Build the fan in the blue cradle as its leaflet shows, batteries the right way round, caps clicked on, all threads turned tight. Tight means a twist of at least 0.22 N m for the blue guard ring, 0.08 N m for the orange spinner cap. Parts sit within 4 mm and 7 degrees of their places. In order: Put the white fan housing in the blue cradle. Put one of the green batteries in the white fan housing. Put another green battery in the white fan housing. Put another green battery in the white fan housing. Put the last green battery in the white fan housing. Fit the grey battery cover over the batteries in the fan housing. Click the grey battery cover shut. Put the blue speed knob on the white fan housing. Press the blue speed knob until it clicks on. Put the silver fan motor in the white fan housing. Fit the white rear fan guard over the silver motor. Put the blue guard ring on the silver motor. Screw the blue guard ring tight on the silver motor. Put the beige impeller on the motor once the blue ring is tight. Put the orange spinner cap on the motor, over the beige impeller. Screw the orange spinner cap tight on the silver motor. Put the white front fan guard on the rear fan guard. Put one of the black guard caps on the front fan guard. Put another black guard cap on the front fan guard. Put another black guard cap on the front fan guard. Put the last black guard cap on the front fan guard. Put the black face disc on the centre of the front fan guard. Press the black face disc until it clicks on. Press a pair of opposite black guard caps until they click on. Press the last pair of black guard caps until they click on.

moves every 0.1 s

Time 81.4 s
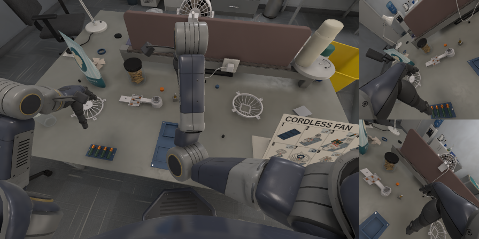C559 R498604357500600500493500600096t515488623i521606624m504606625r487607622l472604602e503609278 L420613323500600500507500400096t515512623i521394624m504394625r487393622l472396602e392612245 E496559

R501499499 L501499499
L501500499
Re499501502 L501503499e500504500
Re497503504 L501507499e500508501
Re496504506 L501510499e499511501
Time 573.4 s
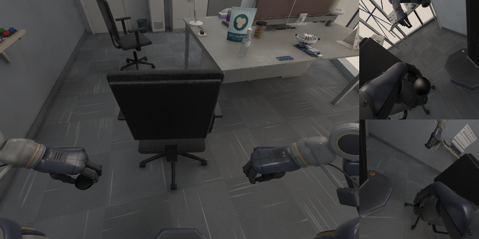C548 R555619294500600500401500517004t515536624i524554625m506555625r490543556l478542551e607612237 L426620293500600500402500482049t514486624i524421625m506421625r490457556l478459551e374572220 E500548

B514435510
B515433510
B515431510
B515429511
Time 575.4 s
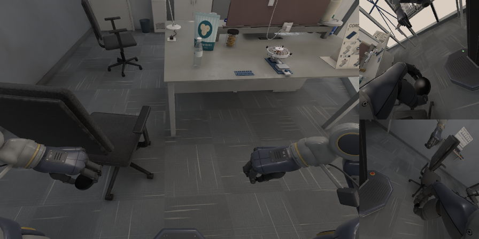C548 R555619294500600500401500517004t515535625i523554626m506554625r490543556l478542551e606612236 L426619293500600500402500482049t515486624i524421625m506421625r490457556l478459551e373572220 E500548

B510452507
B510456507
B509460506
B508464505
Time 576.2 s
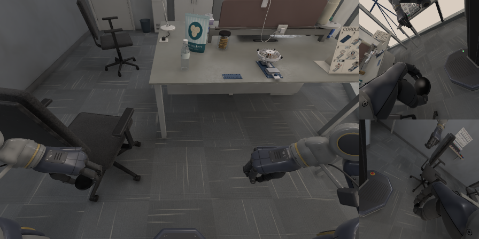C548 R555619294500600500401500517004t515535625i523554626m506554625r490543556l478542551e606612236 L426619293500600500402500482049t515486624i524421625m506421625r490457556l478459551e373572220 E500548

B503486502
B502491501
B501496501
B501498500
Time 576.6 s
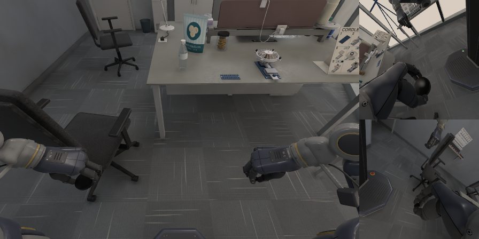C548 R555619294500600500401500517004t515535625i523554626m506554625r490543556l478542551e606612236 L426619293500600500402500482049t515486624i524421625m506421625r490457556l478459551e373572220 E500548

B504496500
B508493500
B513490500
B517486500
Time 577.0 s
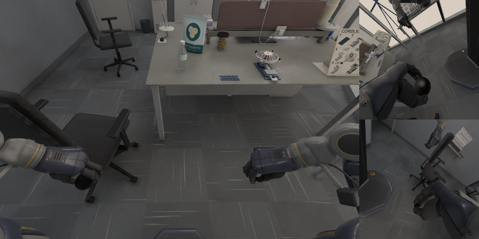C548 R555619294500600500401500517004t515535625i523554626m506554625r490543556l478542551e607612237 L426619293500600500402500482049t515486624i524421625m506421625r490457556l478459551e374572221 E500548

B520482500
B524479500
B528477500
B531474501
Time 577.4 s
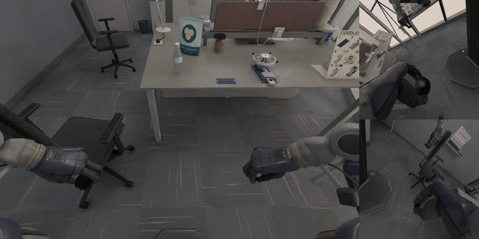C548 R555619294500600500401500517004t515535625i523554626m506554625r490543556l478542551e607612237 L426619293500600500402500482049t515486624i524421625m506421625r490457556l478459551e374572221 E500548

B534471501
B537468500
B540466500
B543464500
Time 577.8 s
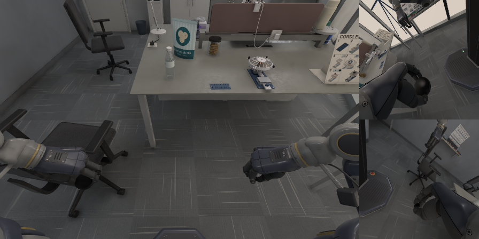C548 R555619294500600500401500517004t515535625i523554626m506554625r490543556l478542551e607612237 L426619293500600500402500482049t515486624i524421625m506421625r490457556l478459551e374572220 E500548

B546462500
Ri499495498m500498500 B548459500
Lt500485498i498508500m501507499 B550458501
B552456501
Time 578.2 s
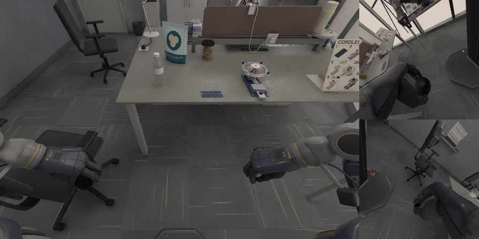C548 R555619294500600500401500517004t515535625i523554625m506555626r490543556l478542551e610612239 L426620293500600500402500482049t515486624i524421625m506421625r490457556l478459551e376572223 E500548

B553455500
B554454500
B555454501
B556453501
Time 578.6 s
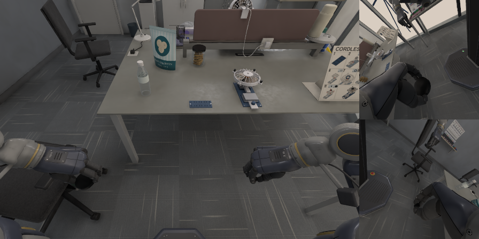C548 R555619294500600500401500517004t515535625i523554625m506555626r490543556l478542551e607612237 L426619293500600500402500482050t515486624i523421626m507421626r490457556l478459551e374572220 E500548

B557452500
B557452500
B556452500
B556453501
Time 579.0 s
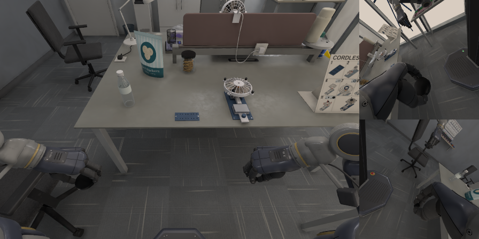C548 R555619294500600500401500517004t515535625i523554625m506555626r490543556l478542551e609612239 L426619293500600500402500482050t515486624i523421626m507421626r490457556l478459551e376572223 E500548

B555454501
B554455500
B552455500
B551457501
